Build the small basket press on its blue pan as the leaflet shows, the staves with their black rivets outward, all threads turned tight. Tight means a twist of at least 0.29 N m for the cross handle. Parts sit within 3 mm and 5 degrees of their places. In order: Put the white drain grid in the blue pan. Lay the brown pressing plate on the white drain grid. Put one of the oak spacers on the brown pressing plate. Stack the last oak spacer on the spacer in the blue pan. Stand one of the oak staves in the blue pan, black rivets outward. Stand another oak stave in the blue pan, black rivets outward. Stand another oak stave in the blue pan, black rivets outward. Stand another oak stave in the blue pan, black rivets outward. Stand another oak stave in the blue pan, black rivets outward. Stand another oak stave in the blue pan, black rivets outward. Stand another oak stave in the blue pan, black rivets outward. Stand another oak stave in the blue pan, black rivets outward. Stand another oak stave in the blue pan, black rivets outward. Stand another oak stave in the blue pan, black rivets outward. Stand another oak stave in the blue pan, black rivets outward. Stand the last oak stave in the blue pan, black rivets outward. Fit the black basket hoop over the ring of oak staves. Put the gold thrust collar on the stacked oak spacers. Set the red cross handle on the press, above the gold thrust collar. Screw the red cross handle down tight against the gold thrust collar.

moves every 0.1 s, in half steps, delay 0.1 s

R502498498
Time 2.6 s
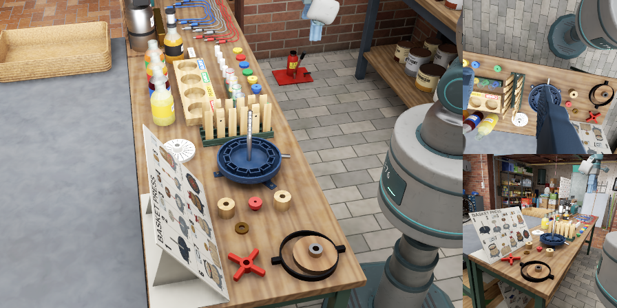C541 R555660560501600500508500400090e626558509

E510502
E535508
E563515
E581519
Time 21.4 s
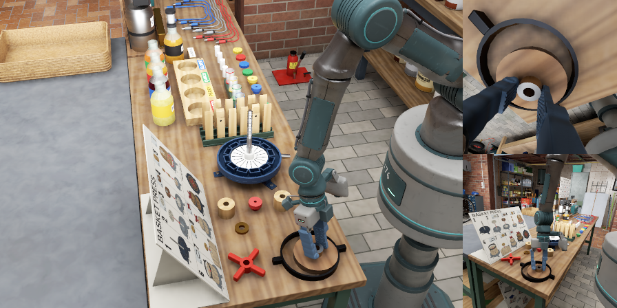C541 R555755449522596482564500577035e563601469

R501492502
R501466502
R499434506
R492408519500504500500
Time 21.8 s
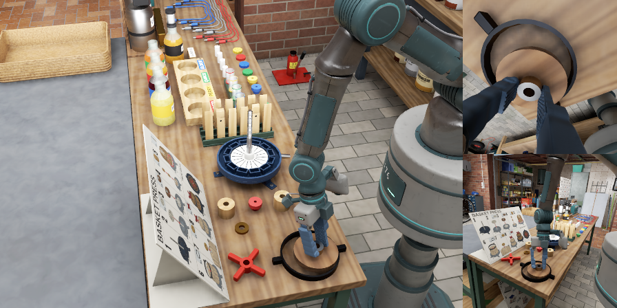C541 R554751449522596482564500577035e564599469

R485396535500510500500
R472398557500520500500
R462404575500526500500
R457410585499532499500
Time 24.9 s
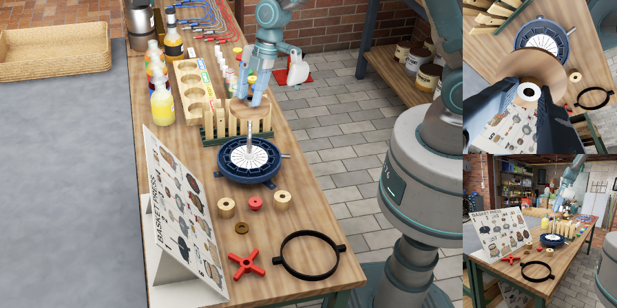C541 R512696529482596478577500436035e591572517

R502528499500500500500
R504542499497500505500
R504556499491500508500
R503570497483500514500
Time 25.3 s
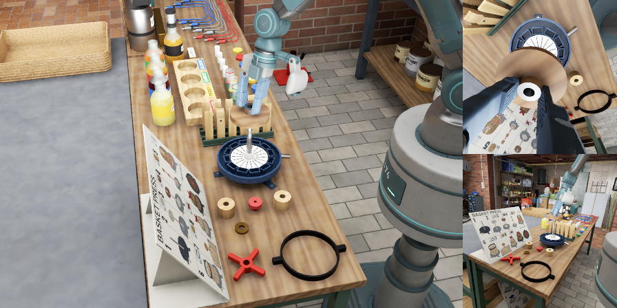C541 R512703529482596477577499436034e587575519

R502578496477500519500
R503580497475500523500
R502580499478502520500
R502576499487502513500
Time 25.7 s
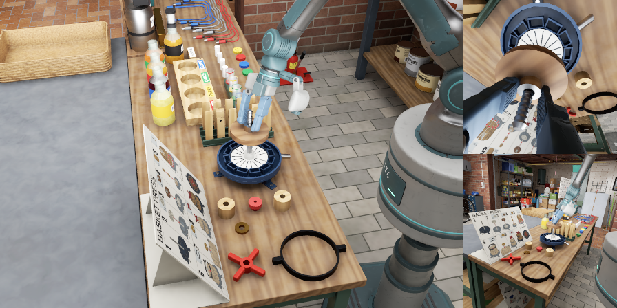C541 R512719529471588463577499437034e579584528

R503570497494500505500
R503548497
R503530497
R503510497
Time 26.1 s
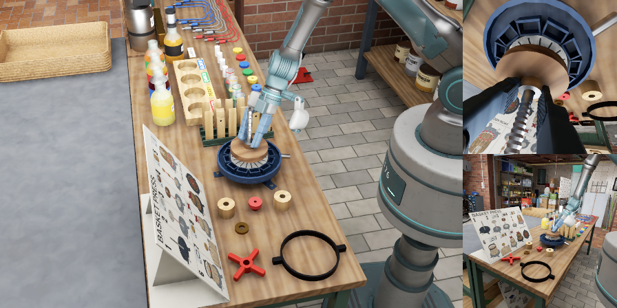C541 R511734529466584458577499436032e571595535

hold
hold
R502498499500500500500
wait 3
R502496499
hold
hold
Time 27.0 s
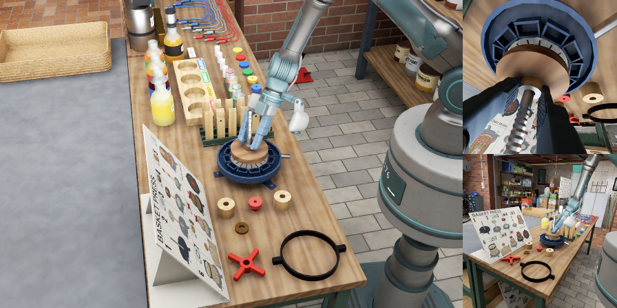C541 R511735529466584458577499436032e571596536

hold
R503496497500500500515
R503498497
hold
R502498499
hold
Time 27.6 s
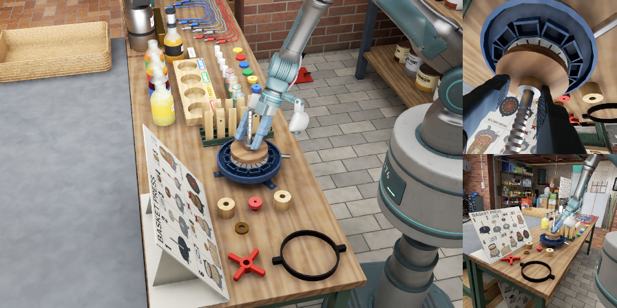C541 R511735529466584458577499436048e571596536

R507482502
R515460506
R523438512
R525428515502500499520
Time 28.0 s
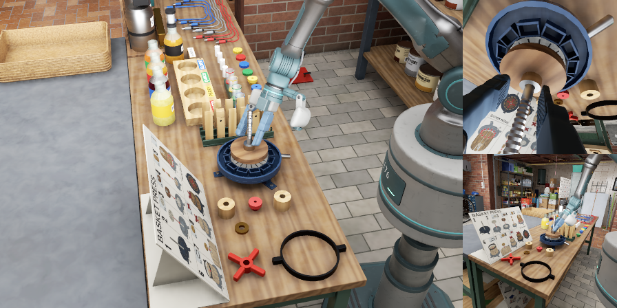C541 R512732529466584458577499436048e573593535

R517444505505502496500
R505474483508504494500
R498492481506504495500
R503490500500500500500
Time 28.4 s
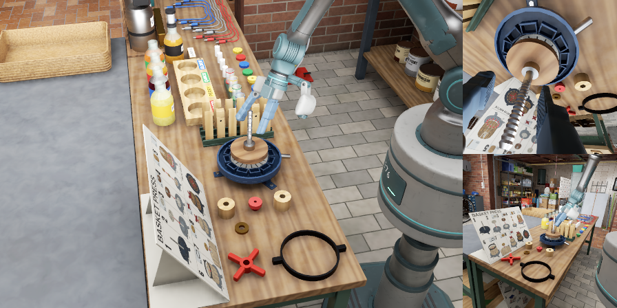C541 R515721529468586462576500435068e580584531

R513484521495498504500
R517480530494496505500
R513474518498496501500
R504466502506500495500
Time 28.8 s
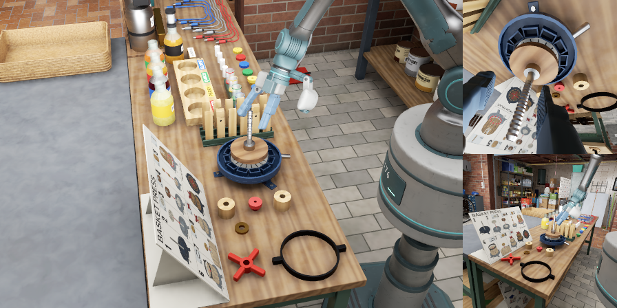C541 R517718534466585459577499436068e582583533

R490470472517504486500
R475480445526506476500
R465492430534508469500
R460508426536512469500
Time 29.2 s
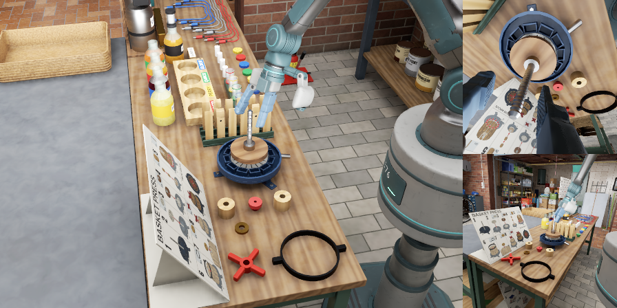C541 R514714527477593472575499434068e584579524

R457520425534514469500
R459536421528514474500
R460554413521514479500
R466568406515514487500
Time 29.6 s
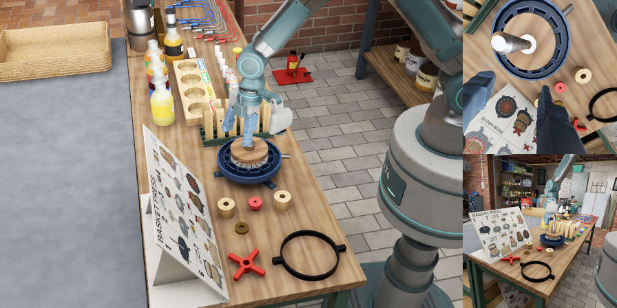C541 R505720511496600495568499427068e573583508

R470574402507512495500
R477576402499510502500
R481578405496508505500
R483572419496508505500
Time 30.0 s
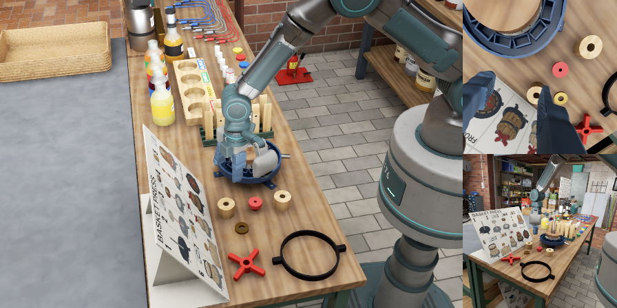C541 R498736491500600500562500422068e561596495

R489562440500508500500
R496540466501508498500
R500518487
hold
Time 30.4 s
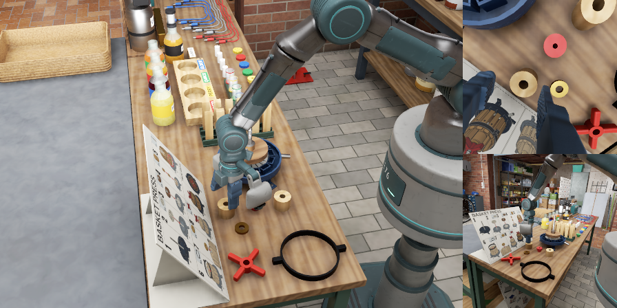C541 R496747480501600501558500418068e554607487

hold
hold
hold
R502496504
hold
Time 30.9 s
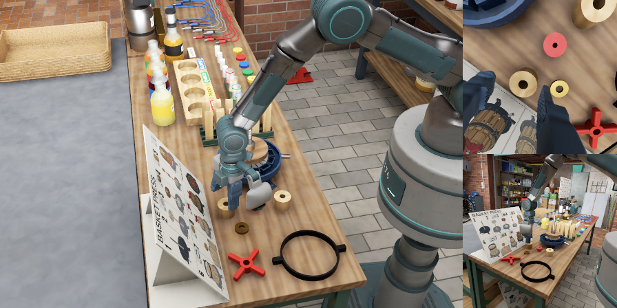C541 R496747480500600500558500418068e554607487

hold
hold
R500520500
R499540502
